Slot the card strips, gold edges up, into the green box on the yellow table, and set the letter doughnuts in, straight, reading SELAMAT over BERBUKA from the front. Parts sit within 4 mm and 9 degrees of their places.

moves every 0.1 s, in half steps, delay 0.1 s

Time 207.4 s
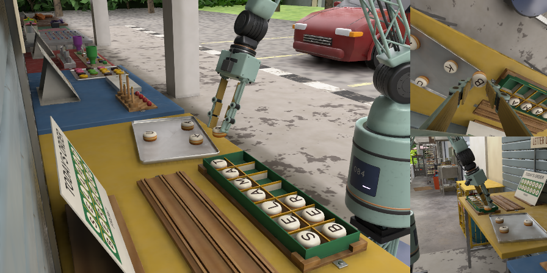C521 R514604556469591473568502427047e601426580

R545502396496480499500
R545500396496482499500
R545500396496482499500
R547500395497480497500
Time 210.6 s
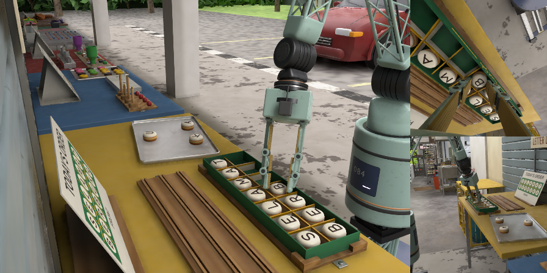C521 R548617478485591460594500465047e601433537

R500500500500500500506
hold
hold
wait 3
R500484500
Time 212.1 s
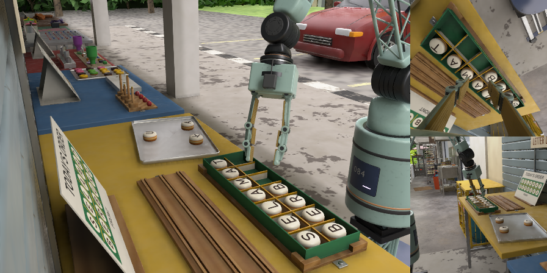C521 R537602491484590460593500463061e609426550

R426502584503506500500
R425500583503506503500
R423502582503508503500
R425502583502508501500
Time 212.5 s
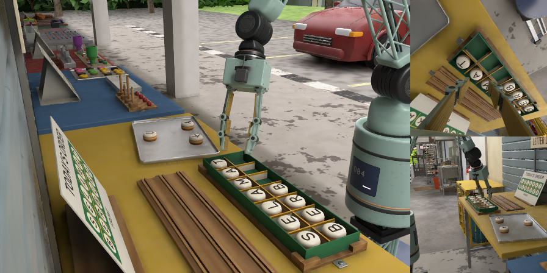C521 R521602509483590460591499459061e601428559

R423502582502508501500
R425500583503508503500
R425500583503508503500
R423502582503508503500
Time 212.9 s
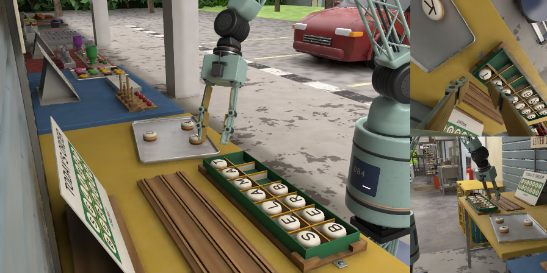C521 R505602528482590461589498454061e592431569

R423502582503508503500
R425502580503508503500
R423502582503508503500
R425502583503508503500
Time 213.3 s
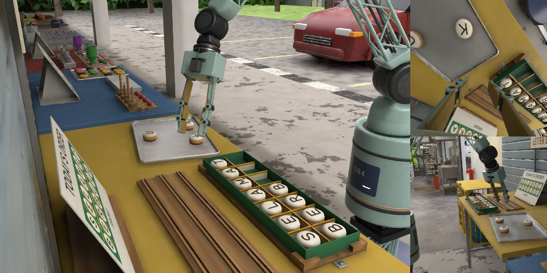C521 R488602546480590462587498450061e584436578

R425504583503508503500
R425508580502508504500
R423514579502508504500
R425520580502508504500
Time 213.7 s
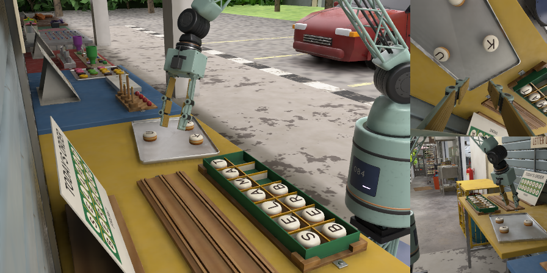C521 R472603564478591463584498446061e575442587

R426526579500508503500
R426526579500508503500
R430526574502508504500
R443524559
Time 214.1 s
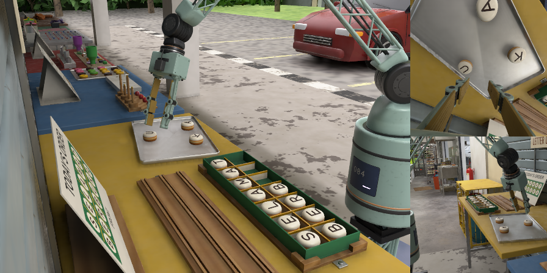C521 R456608582477591464581498442061e564452597

R458520543502504504500
R476516522
R492512506
hold
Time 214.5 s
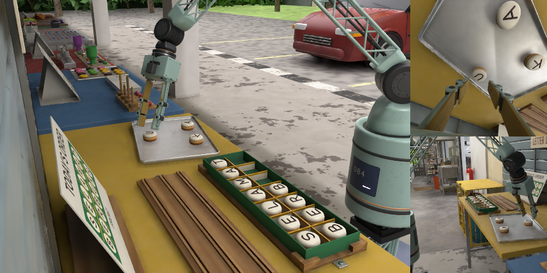C521 R449613590476590465581498441061e557459602

R498502499
R500500500502502501500
hold
hold
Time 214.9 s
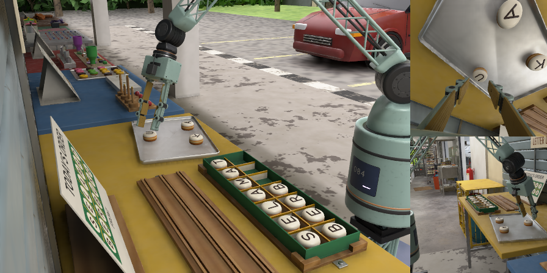C521 R448613590475590466580499440061e557459602

hold
R501510498
R501520498
R501526498501500498500
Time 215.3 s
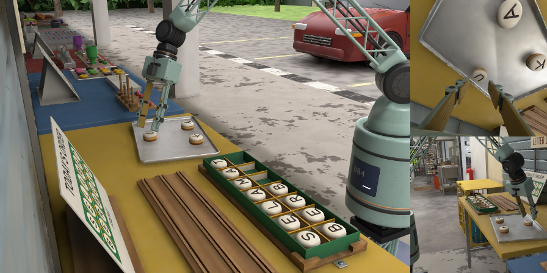C521 R448614590475590466580500440061e557459602

R501524498
R501518498
R500512500
R500506500
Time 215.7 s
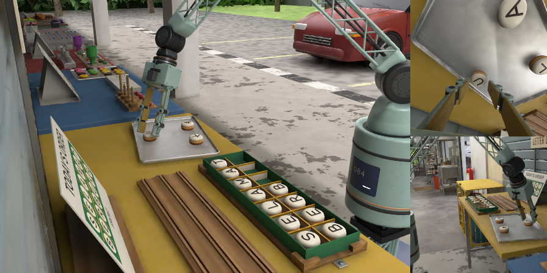C521 R449619590475591466580499440061e554461602

hold
hold
R500500500502500501487
hold
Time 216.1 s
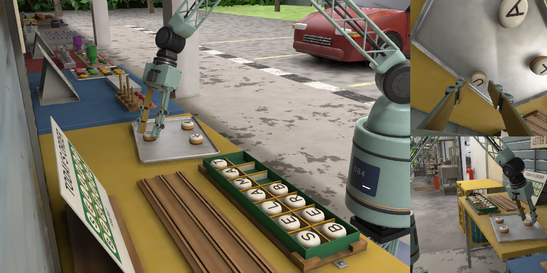C521 R449620590475591466580500440061e554462602

R500500500500500500500
hold
hold
hold
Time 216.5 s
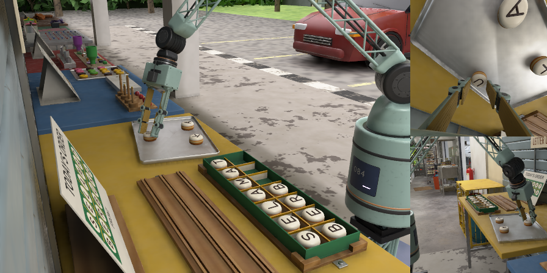C521 R449620590475591467580500440049e554462602

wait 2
R500500500500500500497
R500500500500500500496
R500500500500500500509
R500500500500500500490
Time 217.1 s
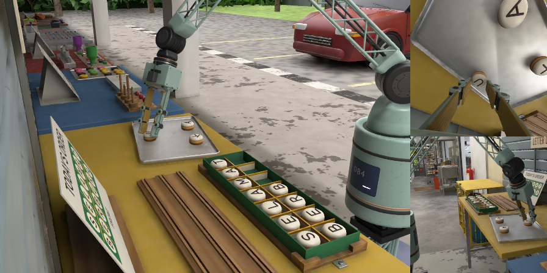C521 R449620590475591467580500440047e554462602

R500500500500500500510
hold
hold
hold
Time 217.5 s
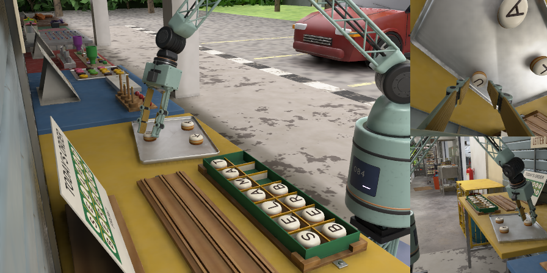C521 R449620590475591467580500440057e554462602

hold
R500500500500500500492
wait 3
R500500500500500500497
hold
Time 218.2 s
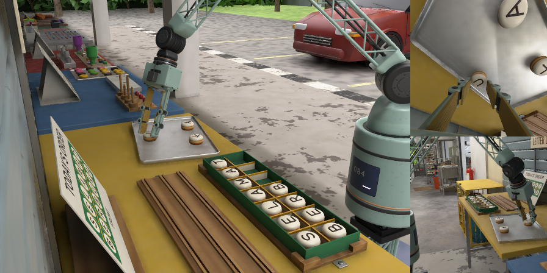C521 R449620590475591467580500440050e554462602

hold
hold
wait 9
R500496500
R500494500
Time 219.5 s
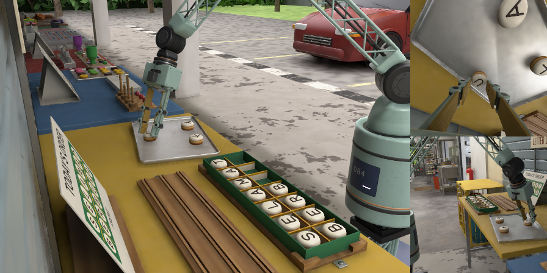C521 R449620590475591467580500440048e554462602

R500494500
hold
hold
R500484500
